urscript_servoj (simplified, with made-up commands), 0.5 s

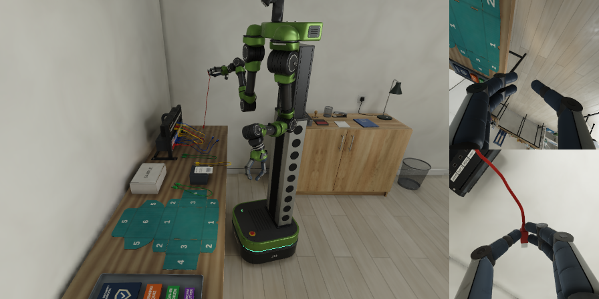R joints 86 3 144 43 -99 -83, 314 -551 1341, 99 -2 -10, 8 72 69, 6, tips 0 -13 145, 12 10 146, -12 12 147. L joints 33 -23 128 -28 -111 -35, 281 427 992, 33 34 -88, -94 6 -33, 22, tips 0 20 146, 12 -19 147, -12 -19 147. Torso joints 776. Base. Camera 667 1420 1706, -20 -86 -46, -97 23 -1
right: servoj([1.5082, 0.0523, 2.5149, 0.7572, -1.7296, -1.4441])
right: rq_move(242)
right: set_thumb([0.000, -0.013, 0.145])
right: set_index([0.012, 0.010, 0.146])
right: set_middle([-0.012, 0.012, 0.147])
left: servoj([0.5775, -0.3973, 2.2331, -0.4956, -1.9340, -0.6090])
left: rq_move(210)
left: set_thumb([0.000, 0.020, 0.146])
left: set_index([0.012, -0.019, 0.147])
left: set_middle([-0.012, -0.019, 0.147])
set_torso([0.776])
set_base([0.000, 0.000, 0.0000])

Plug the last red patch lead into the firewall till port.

right: servoj([1.5626, 0.2272, 2.4974, 0.7894, -1.8001, -1.9879])
right: rq_move(255)
right: set_thumb([0.000, 0.002, 0.139])
right: set_index([0.012, -0.002, 0.142])
right: set_middle([-0.012, -0.002, 0.141])
left: rq_move(211)
set_base([0.000, 0.000, -0.0001])
